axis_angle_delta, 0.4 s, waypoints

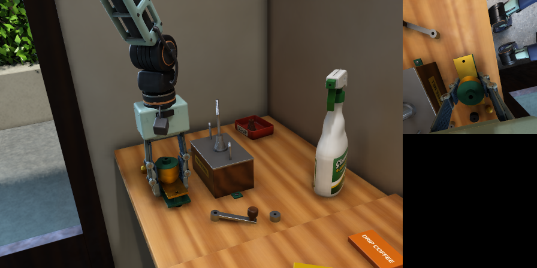R 424 75 24, -1 0 -100, -99 10 1, 48. Base. Camera 195 -597 466, 38 82 -43, 89 -45 -7

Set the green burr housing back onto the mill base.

position: 2.8 -0.2 14.4; gripper: 3.7
